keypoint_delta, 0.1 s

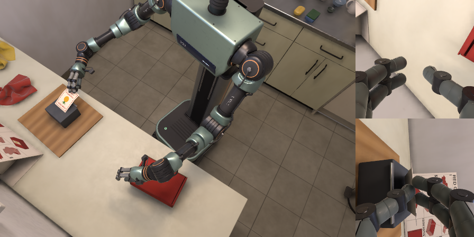R -445 1113 673, -14 17 -98, -12 -98 -15, 0, tips 0 -8 145, 12 5 146, -12 6 146. L -148 1088 233, -69 72 3, 70 68 -20, 20, tips 0 19 146, 12 -18 147, -12 -18 147. Base. Camera 1244, 7 90 43, 100 -8 0

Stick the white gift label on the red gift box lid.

R512463497505508502504508501t500507497i500493497m500495498 L500500500496497500502503498i500500500m500500500 B500500500
